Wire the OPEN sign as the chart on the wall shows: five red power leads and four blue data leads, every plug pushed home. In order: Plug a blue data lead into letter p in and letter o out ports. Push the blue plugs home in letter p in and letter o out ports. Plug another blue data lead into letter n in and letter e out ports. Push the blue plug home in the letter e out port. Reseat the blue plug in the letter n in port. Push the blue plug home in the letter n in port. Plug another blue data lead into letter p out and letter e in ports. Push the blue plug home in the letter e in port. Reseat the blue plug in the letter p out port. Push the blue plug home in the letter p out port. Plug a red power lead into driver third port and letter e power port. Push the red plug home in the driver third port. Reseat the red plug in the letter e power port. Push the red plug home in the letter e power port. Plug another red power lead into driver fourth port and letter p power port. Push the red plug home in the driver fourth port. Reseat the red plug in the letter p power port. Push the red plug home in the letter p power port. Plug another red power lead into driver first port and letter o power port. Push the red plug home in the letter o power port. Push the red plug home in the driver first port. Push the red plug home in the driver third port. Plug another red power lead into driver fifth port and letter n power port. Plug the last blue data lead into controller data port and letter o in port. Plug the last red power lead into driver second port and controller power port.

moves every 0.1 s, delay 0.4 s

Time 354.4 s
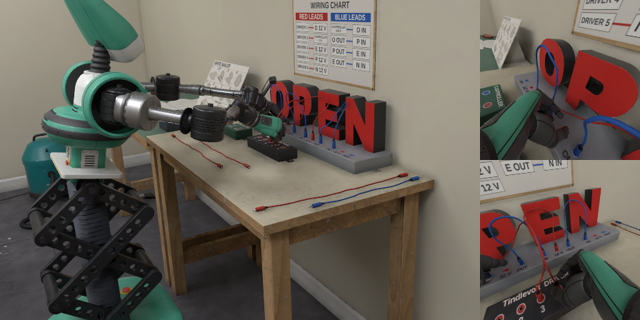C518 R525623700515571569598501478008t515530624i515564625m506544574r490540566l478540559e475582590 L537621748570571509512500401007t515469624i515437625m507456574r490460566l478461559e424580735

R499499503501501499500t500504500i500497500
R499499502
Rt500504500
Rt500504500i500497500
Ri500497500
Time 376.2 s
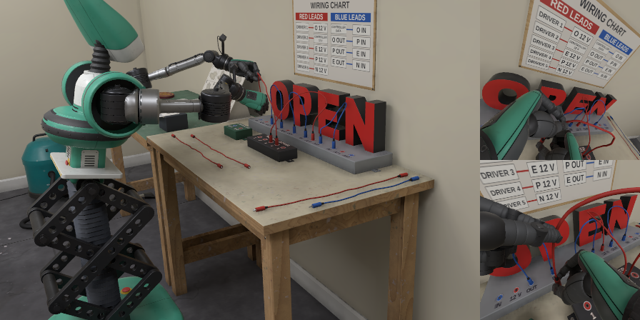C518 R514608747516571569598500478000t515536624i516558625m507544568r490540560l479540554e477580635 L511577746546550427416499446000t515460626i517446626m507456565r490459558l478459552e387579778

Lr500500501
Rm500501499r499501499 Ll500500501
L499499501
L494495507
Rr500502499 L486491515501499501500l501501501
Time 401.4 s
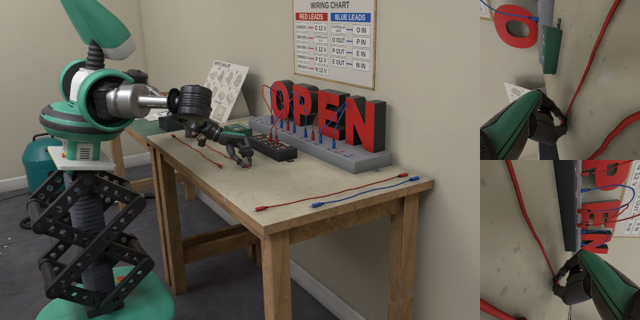C518 R497640671537570439588495547000t514536624i516558625m507544570r490541562l479540556e465572611 L439640779469571564413505452000t515463624i516442626m506456571r490460563l479461556e379583798

L499503500m500500497r500499497l500499498
Rm500500497r499501498l500501498
Lm500500497r500499498l500499498
R500502500
Rm500501498r500501499l500501499 Lm500499497r500499499l500499499
R500503500 L499504500
R500505499501499501500 L499505500499500500500
R500504498507499505500 L498504500493500497500r499499499
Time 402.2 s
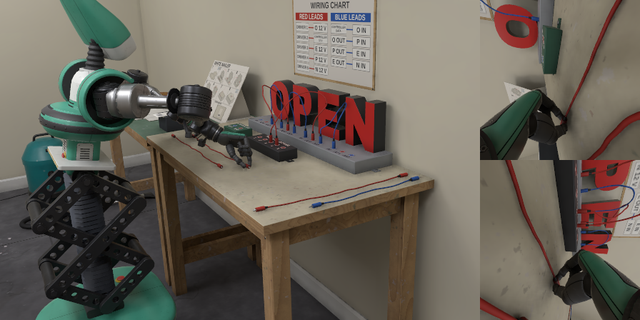C518 R497640671537570439588495547000t514536624i516558625m507544564r490542557l478541552e464572611 L439640779469571564413505452000t514463624i516442626m506456565r490459558l479460552e379583798

R501503497512500508500 L498503501487500494500e479497510
R501504498509500506500 L498503501489500496500
L499505500496500500500
R499506501494500498500 L500506499505500505500
R499507502488500495500 L501507498511500508500
R499505502490500496500 L501505499509500506500
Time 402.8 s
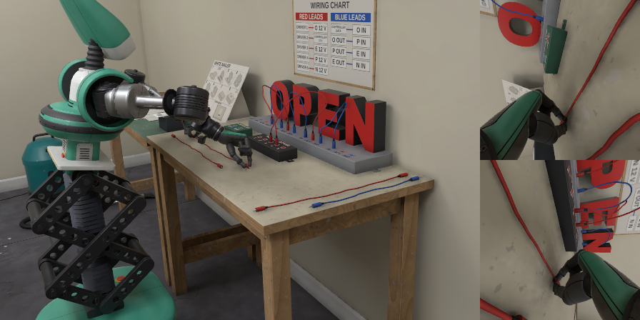C518 R497640671534577446588494547000t513536624i516558625m507545562r490542556l478542551e462572606 L439640779473577557413506451000t514463624i516441626m506455563r490458556l478459551e374582801

R500502500
L499503500
hold
hold
L499503501497500500500
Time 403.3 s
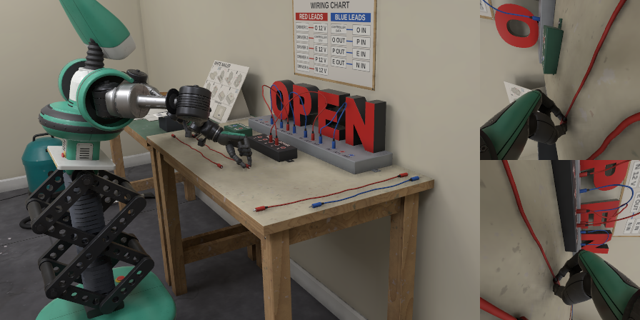C518 R497640671537571440588494548000t513536624i516558625m507545562r490542556l478542551e464573611 L439640779469571564413506451000t514463624i516442626m506455563r490458556l478459551e379583798

L499504501494500498500
L498504501489500495500
L498503502485500493500
L498504502486500494500
L498505501491500497500
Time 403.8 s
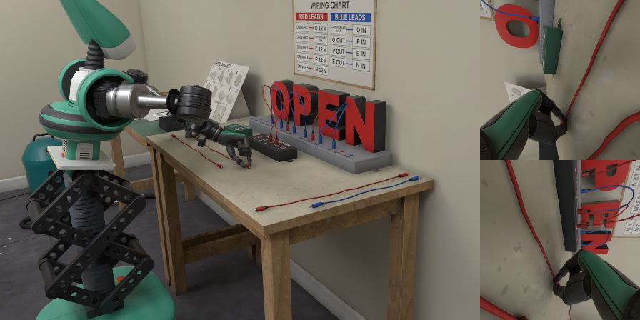C518 R497640671537570439588495548000t513536624i516558625m507545562r490542556l478542551e464573611 L439640779469571563413506452000t514463624i516442626m506455563r490458556l478459551e378583798

L499506499501501502500e504498499
L500507497510501507500
L501508497515500510500
L501508497515500510500
L500507498511500508500
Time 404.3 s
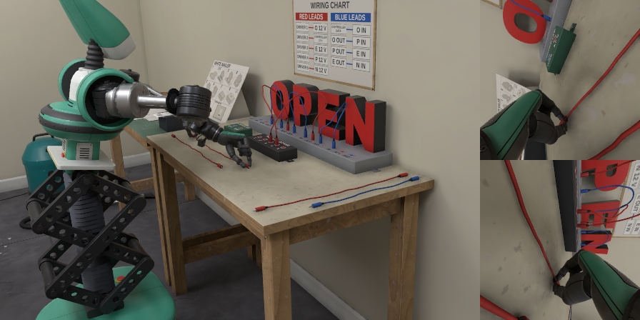C518 R497640671537570439588495548000t514536624i516558625m507545562r490542556l478542551e464573611 L439639780478585548413505450000t514463624i516442626m506455563r490458556l478459551e368583803

hold
L499503501499500501500
L498501501495500499500
hold
L499502501498500500500
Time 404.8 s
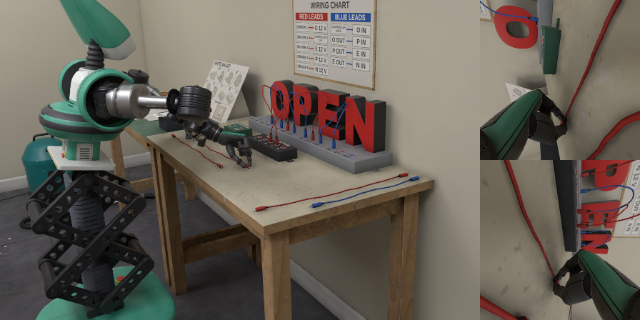C518 R497640671537570439588495548000t514536624i516558625m507545562r490542556l478542551e464573611 L439640779468568566413506452000t514463624i516442626m506455563r490458556l478459551e381583797

hold
hold
R500490501504502500500 L499491500497498497500
R500478502508504500500 L499479500495496494500
R499467504512506500500t503511497i502488496r500501500e494487488 L501467499493494490500t503489496i502513496r500499499e491487506
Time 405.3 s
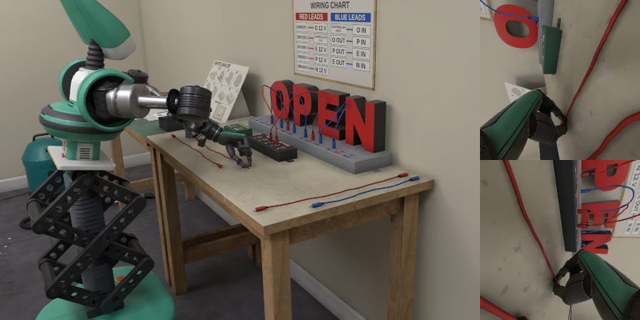C518 R497640671537570439588495548000t514536624i516558625m507545562r490542556l478542551e464573611 L439640779469570564413505452000t514463624i516442626m506455563r490458556l478459551e379583798

R497462505515507500500t502507498i501492497e494486488 L502462498492493488500t502493498i500509498e490486506
R496461507516507500500t502505499i501493498m500500501l500499500 L503462497491492487500t502494498i500507498m500500501r500499500e490488506
R496465508516508500500m500499502r500500501l501499501 L503465497491492487500m500500502r500500501l500500501
R496468509516508499500 L505467498491492487500
R496469509516508499500t501507498i500494498r500499501 L505469498491492487500t500493498r500500501e494488503
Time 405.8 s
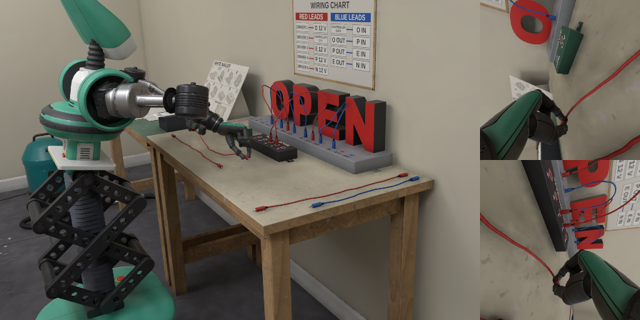C518 R497630673533578447591489541001t514536624i517557625m507545562r490543556l478542551e463570607 L439630778473579556417510445000t515464624i517442626m506455563r490458556l478459551e376580800

R496470510516507500500 L506471498491491487500e496483502
R496471510516507500500 L507472498491491487500e496481502
R496473511516508500500 L508474498491492487500e497483501
R496474512516508500500 L510475498491492487500e497488501
R496476513517508499500 L512476499491492487500
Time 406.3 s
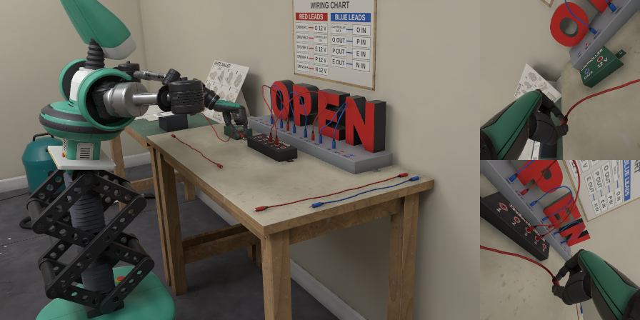C518 R494612678529591470595477522001t514535625i516557625m507544564r490542557l479541552e460566602 L442612776488592538430519431001t515465624i516442626m507455564r490457557l478459552e372575802

R497477513517507499500 L513477500491492487500
R497479514516507500500 L515480500491492487500
R499479515516508500500 L517481501491492486500
R499481516516508500500 L519483502491492486500
R500483517516507499500 L522484503491492486500
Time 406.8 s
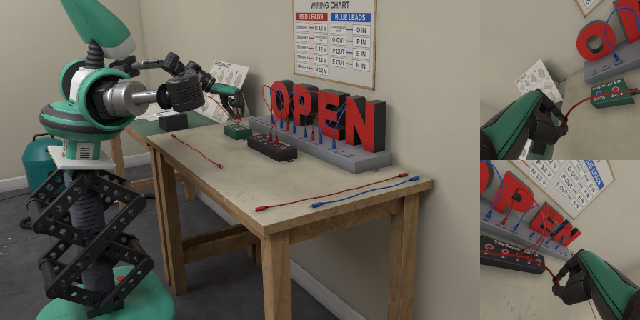C518 R492598686527596495596473500001t514535624i516558625m507544564r490542557l479541552e460562602 L448598775507598520447521418001t515465624i516442626m507455564r490457557l478459552e370567803

R501485518516507499500e504496509 L524485504491492487500
R502487519517507500500e504495510 L526487505491492487500t500492498i501508498e507498497
R503489520517507500500 L530490506491492486500t500491497i501509497e510499495
R504491521517508499500 L533491507492492486500t501489496i502511496m500500499r500500499l501500499e512503494
R505498523516508499500i501493498m500500501 L536498509492492487500t501488496i502513495e515508493
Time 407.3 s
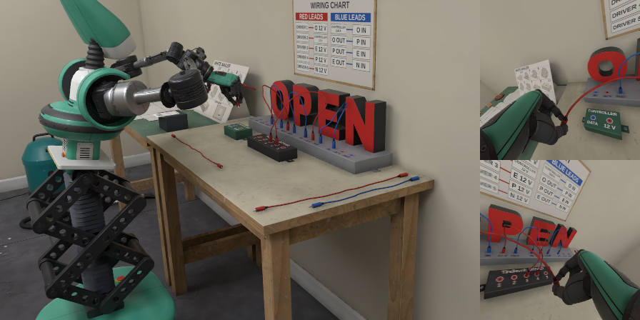C518 R492587696530593523594476477001t514535624i516558625m507544564r490542557l479541552e462560607 L461588775532595505467516407001t515465624i516442626m507455564r490457557l478459552e373568802

R508501524516507499500 L541500511491492486500t501487496i502514495e516508492
R511508525515506499500 L544507513492493487500t501485495i502515495m500500499e518514490
R513515524514506499500t500507498r500500501 L545512514493494488500r500499499
R513523522512505500500 L543521514494494490500
R512531518510504500500t501509497i502491497m500500499r499500500 L538529514495495492500
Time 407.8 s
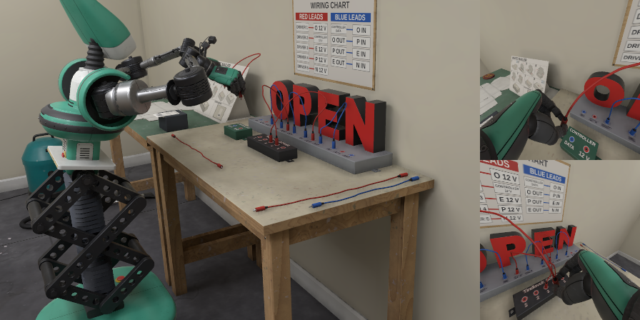C518 R494583708535583544590484459001t514535624i516558626m507544565r490542557l479541552e464560613 L478584779552585497483507402000t515464624i516443626m507455564r490458557l478459551e379569799

R511539513507503499500t502510497i502490496r499501499e503517509 L530538512497497494500
R509544509505502499500t502511497i502488496m500501498r500501498l500500499e502517507 L522542509498498495500
R505538504t502513496i502487495e501516504 L512538505
R501529501501500500500t502514495i502486495e500512501 L505530501
R500517499501500500500t502512496i502488496 L501518500t502488496i502512495
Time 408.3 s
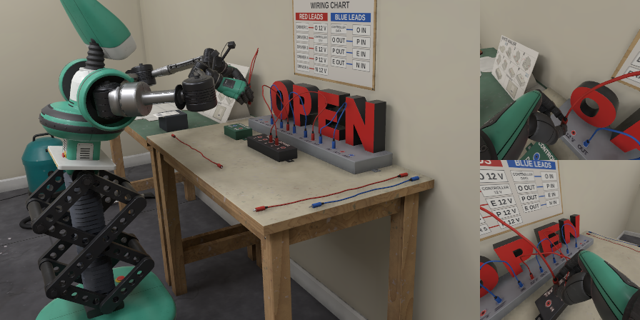C518 R502595720540571557585494448000t513535624i516558626m507544565r490542558l479541552e467567622 L502594786567574493494496400000t514464624i516443626m507455563r490457556l479459551e389576792

R500509499t502508498i501493498 L499509500t502492498i501508497
Rt501506499i500494498 L499505500t502494498i501506498r500500501
Rm500499501r500500501l500500501 Li501507498m500500501r500501501l500500501
Rt501506498
Rm500499502 Lm500501502r500501501
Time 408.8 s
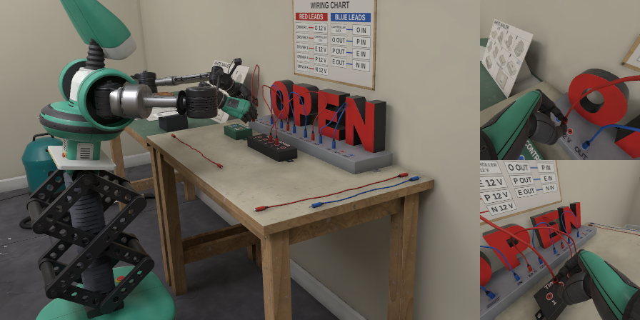C518 R504611722541569560584496446000t514536624i517557626m507545563r490543556l478541551e468574624 L507609788569572493495495400000t514464624i516443626m507455563r490457556l479459551e391584789

hold
hold
hold
hold
hold
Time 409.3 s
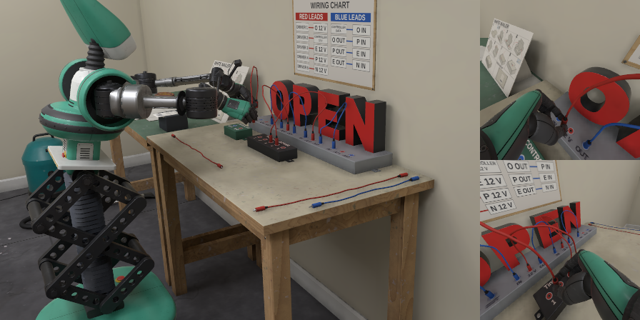C518 R504611722541569559584496446001t514535624i516557625m507544564r490543557l478541552e468575624 L507610788569572493495495400001t514464624i516442626m507456564r490458557l478459552e391585789

hold
hold
R504506508500501502500 L508505500501500499500
R509513515500501504500 L517513501502499498500
R512522518500500505500 L521522501503499497500t501493498i501508497
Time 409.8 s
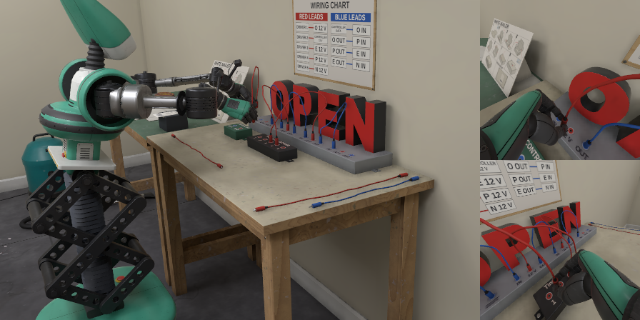C518 R504611722541569559584496446001t514535624i516557625m507544565r490543557l478541552e468575624 L507610788569572493495495400000t514464624i516442626m507456565r490458558l478459552e391585789

R512526516500500505500t501508498i501493498 L520525501503500497500t501491498i501509497m500499499e513506485
R507523511t501509497i501492497m500501499 L512522500t502490497i502511496r499499499
R502516505t502511497i502490497r500500499 L505514499t502488496i502512496m500499498l500500499
R499509501t502509498i502491497m500501498l500500499 L500509499t502490497i502510497
R499504500t501506498i501494498m500500499 L500504499t501494498i501507498
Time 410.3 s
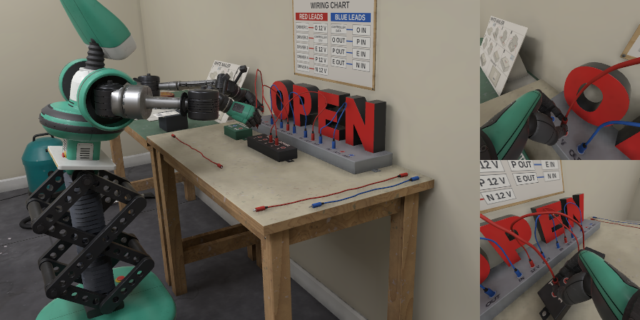C518 R509618728538571559584501445001t514535624i516557625m507544565r490543557l478541552e469577629 L514617788571570496495499400000t514464624i516442626m507456565r490458558l478459552e395587785

Rm499500500l501500500 Lm500501501l501500500
Rm500499501r500500501l501500501 Lr500500501l501500501
hold
hold
hold
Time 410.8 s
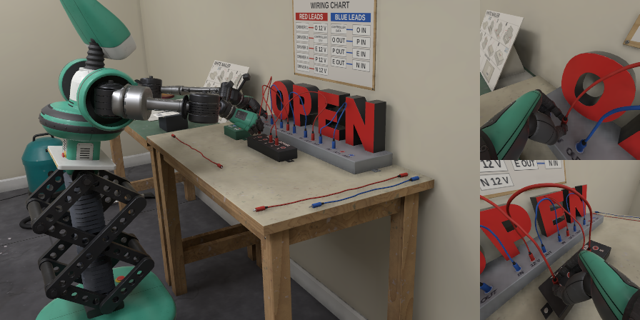C518 R510625730537572559584502445001t514535624i516557625m507545563r490543557l478541551e468581633 L517623788572569496495500400001t514464624i516442626m507455563r489457557l478459551e398589781

hold
R501501499500499501500 L500501501
R502502499 L500502501
R501503499e500497500 L500503500
R500504500 L499504500
R500504500 L499504500
R499505500 L499503500
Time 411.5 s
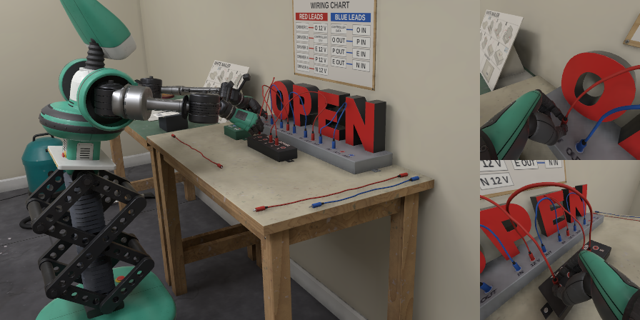C518 R510625730536572559584503446001t514535624i516557625m507544564r490543558l479541552e468581632 L517624788572569496495500400001t514465624i516442626m507456564r490457558l478459552e398589781

R500504500t501508498i501492497 L500502500
Rt500510498i501491497r499500499 L501502500t500492498i501508497
Rt500511497i501490497m500501499l500500499 Lt500491498i502510497r500500499
Rt500513496i502489496 Lt500489497i502511497m500499499l500500499
R500503500499500501500t500513495i502487495r500500499 Lt500488496i502512496
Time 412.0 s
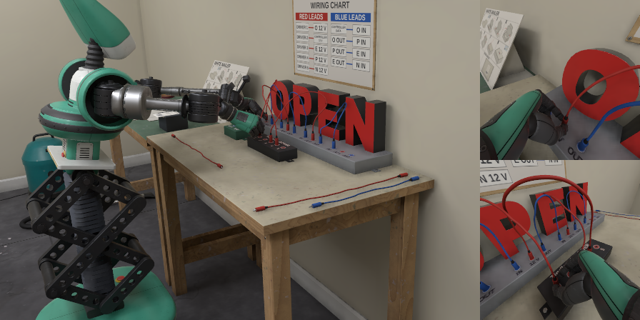C518 R510627730536572560584503446001t514535624i516557625m507544564r490543558l479541552e468580632 L517625788572569496495500400000t515464624i516443626m507456564r490457558l478459552e397590781

Rt500514495i503486494 Lt500487495i502514495r500500499
Rr500501499 Lt500486495i502514494
R500502500i502487495
Rm500500499 Lr500499499
hold
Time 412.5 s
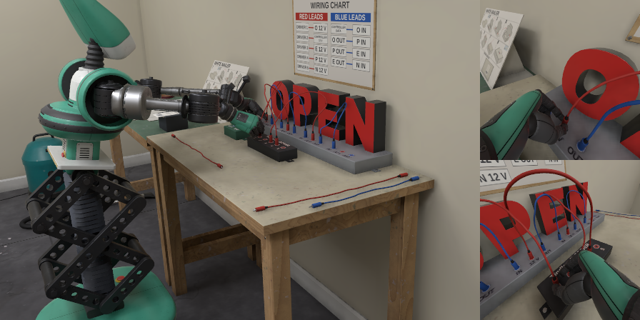C518 R510627730536572559584503446000t515536624i516557625m507545563r490543557l478541551e468581632 L517625788572569496495500400000t515464624i516443626m507455563r490457557l478459551e398590781

hold
hold
L499502500501500497500
L498502500502500495500
L499502500502500495500
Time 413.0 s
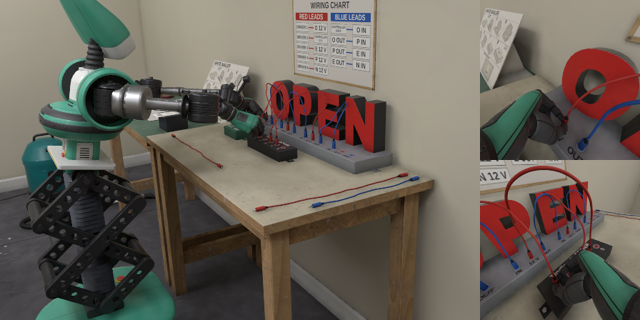C518 R510627730535572559584503446000t515536624i516557625m507545563r490543556l478541551e468580632 L517625788572569496495500400000t515464624i516443625m507455563r490457556l478459551e398590781

L500502500500500496500
L500501501498500499500
hold
L501501500501500501500
L501501499504500500500t500488496i502512496m500500499
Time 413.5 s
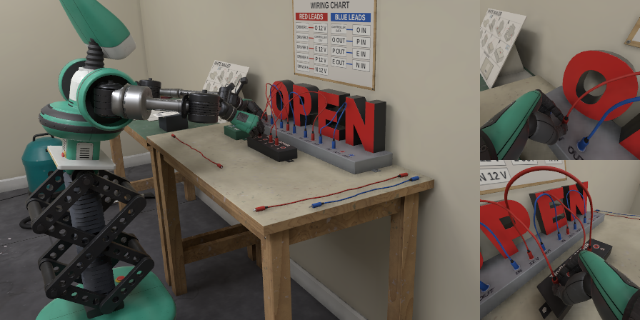C518 R510627730535572559584503446000t515536624i516557625m507545563r490543556l478541551e468580632 L516625788576565498495502400000t515464624i516443625m507455563r490457556l478459551e396591782

Rt499514495 L500501499502500500500t500486495i502514495
L500501500499500500500
Lt501486495
hold
hold
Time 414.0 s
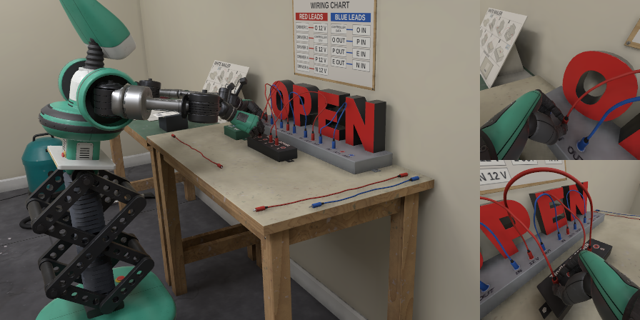C518 R510627730535572559584503446000t515536624i516557625m507545563r490543556l478541551e468580632 L516625788576564498495503400000t515464624i516443625m507455563r490457556l478459551e396592782

hold
hold
hold
hold
hold
hold
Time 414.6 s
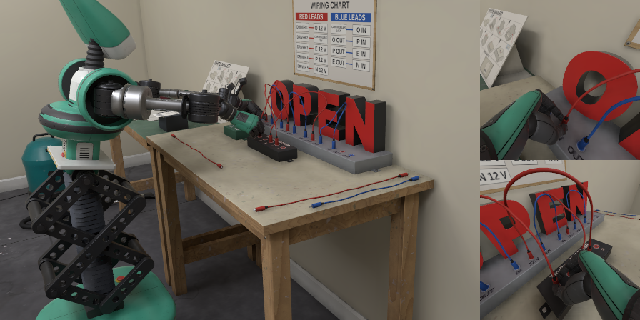C518 R510627730535572559584503446000t514536624i516557625m507545563r490543556l478541551e468580632 L516626788577564498495502400000t515463624i516443626m507455562r490457556l478459551e396592782

hold
hold
hold
Rt498513496i502486495 L501500501
hold
